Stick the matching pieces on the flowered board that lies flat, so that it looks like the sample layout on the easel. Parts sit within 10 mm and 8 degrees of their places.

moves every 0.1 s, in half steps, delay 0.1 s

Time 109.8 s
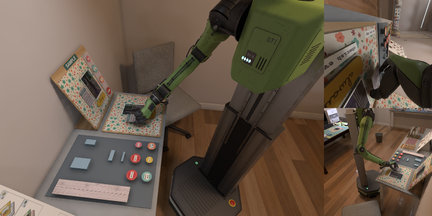C544 R469685417419558504494499400034t515513624i515580626m507544567r490542559e556606464

hold
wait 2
Rt500503500i500497500
Rt499500500i500499500
Rt500498500i500501500
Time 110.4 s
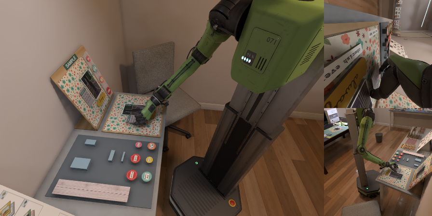C544 R469686417419558505493499400034t515512624i515580626m507544567r490542559e556606463

Rt500497500i500503500
Rt500496500i500504500
Rt500493500i500508500m500500502r500499502
Rt500495500m500500505r500499504
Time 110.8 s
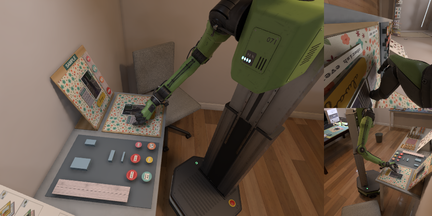C544 R469686417419558505493499400040t515508624i515584626m507544567r490542559e556606463

Rm500500506r500499505
Rr500499505
Rm500500503
hold
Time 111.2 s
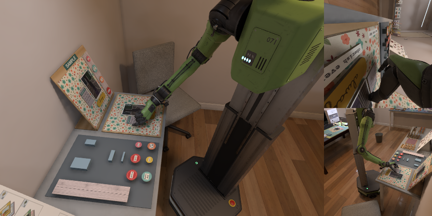C544 R469686417419558505493499400047t515504624i515589626m507544573r490541564e556606463

hold
R500494496
R501482490496496500500
R502478480490496501500
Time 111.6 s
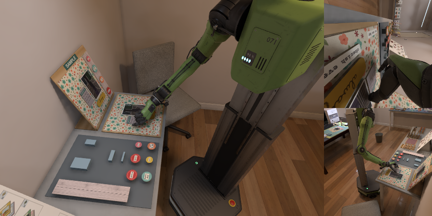C544 R469685417419558505493498400047t515504624i515589626m507543574r490540566e556606463

R499482468484500503500
R497494460482504503500
R495510463484506505500
R496522474488506505500
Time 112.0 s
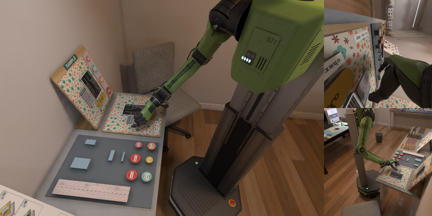C544 R469682410418557499493487401047t515504624i515589626m507543574r490540566e556607462

R497524486494506504500
R498518496498504500500
hold
R500506504t507501501
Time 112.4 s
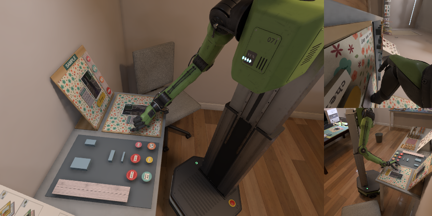C544 R468686407416555499490483402047t508504624i515589626m507543574r490540566e557612455

Rt509501501
Rt511501501
R496494498498500500500t513500501i500501500
R489482489t514500501
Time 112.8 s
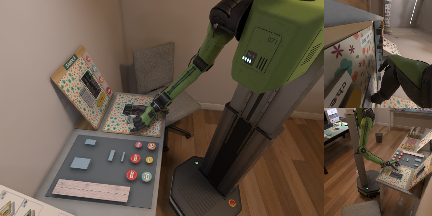C544 R468686407416555500490484402048t508504624i515589626m507543574r490540566e557613455

R476474470498500502500t514501501
R464476449500504504500
R455482430500508504500t503502500
R450490418500510504500t495501500
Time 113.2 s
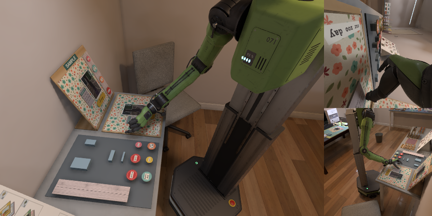C544 R461682397415553502487483402048t523503625i515590626m507543574r490540566e555616450

R449490408500510504500t493500500
R451490406500508502500
R455488404500506502500
R461486403500504500500t499500500
